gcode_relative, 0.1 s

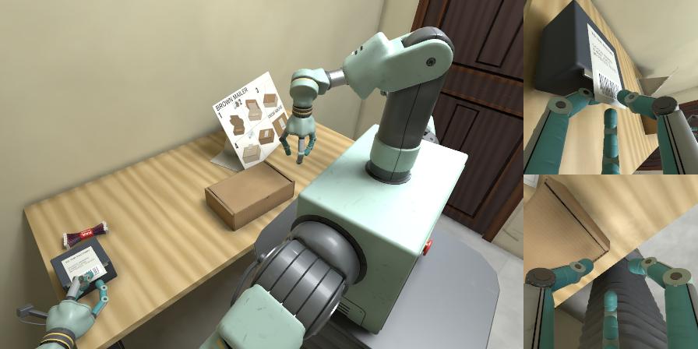R 374 -312 188, 0 0 -100, -98 -18 0, 50, tips 0 -33 147, 29 17 147, -28 16 146. L 543 350 72, 68 -70 -21, 15 -15 98, 20, tips 0 18 147, 15 -9 147, -16 -9 147. Base. Camera -64 429 773, 49 -61 -62, -78 -63 1

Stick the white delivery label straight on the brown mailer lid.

T1 G91 G1 X0.0 Y0.0 Z0.0 A0.0 B0.0 C0.0 S49.4
T2 G91 G1 X0.0 Y0.0 Z0.0 A0.0 B0.0 C-1.5 S19.7
